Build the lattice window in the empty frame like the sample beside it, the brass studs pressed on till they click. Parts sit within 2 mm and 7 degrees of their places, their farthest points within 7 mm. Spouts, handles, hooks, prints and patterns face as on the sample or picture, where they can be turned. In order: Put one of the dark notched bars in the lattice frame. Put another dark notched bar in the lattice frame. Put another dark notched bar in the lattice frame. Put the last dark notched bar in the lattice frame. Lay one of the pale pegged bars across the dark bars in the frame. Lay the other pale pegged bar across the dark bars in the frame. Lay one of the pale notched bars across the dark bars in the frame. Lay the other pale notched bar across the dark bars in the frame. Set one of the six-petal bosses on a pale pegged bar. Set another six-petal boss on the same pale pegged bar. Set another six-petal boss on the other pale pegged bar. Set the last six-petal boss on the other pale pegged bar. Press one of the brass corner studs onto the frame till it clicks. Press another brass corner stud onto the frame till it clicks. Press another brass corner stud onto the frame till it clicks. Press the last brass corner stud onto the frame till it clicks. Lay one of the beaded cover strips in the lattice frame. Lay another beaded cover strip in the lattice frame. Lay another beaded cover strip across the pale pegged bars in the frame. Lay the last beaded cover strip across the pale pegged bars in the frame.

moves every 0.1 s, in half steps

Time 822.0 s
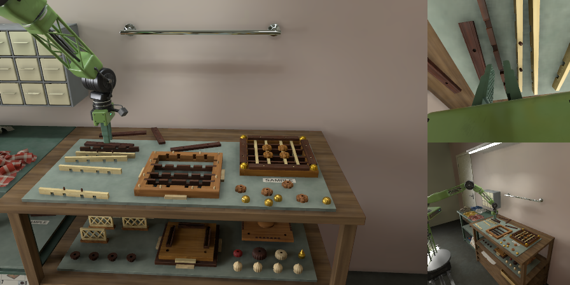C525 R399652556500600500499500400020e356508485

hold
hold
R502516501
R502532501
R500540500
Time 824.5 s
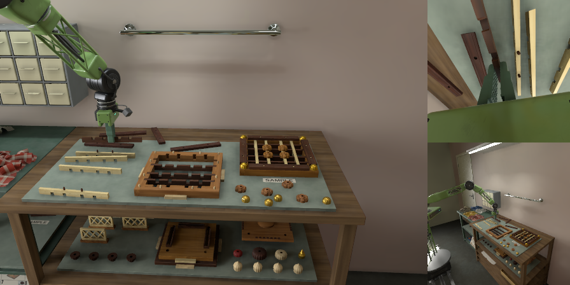C525 R405650554500600500498500400008e360508483

R593486462501502503500
R596496461501502503500
R598500460499502502500
R600500461499502502500
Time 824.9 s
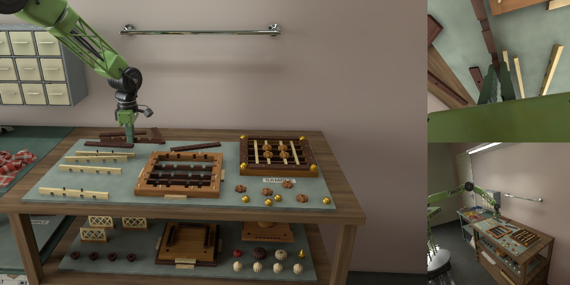C525 R426649546498600500497500400008e373511475

R598500460501502503500
R599500458501502503500
R600500461
R599500463500502500500
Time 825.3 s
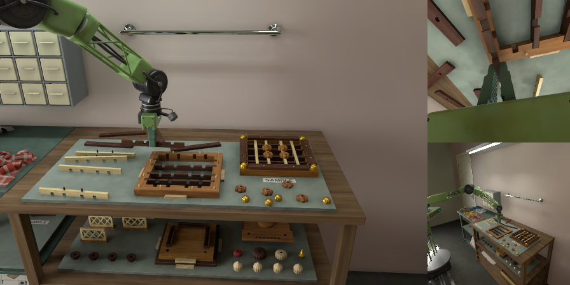C525 R447648537496600500496500400008e386518467

R598502460499504502500
R596502461
R582504466501502503500
R567508474
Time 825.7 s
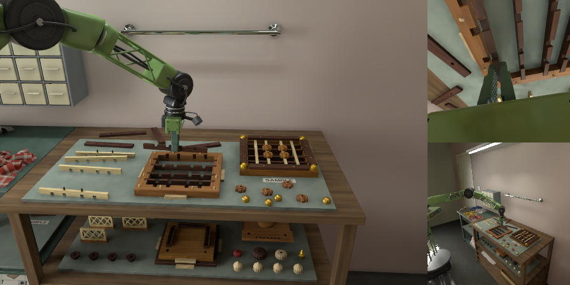C525 R467649529494600500493500400008e397529460

R543518483
R521524492
R505518498
hold
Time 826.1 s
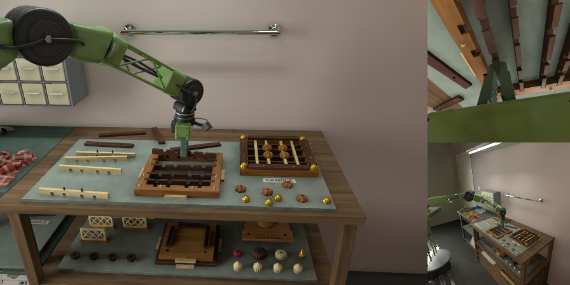C525 R473653527494600500493500400008e400536458

hold
hold
R500510500
R501518498
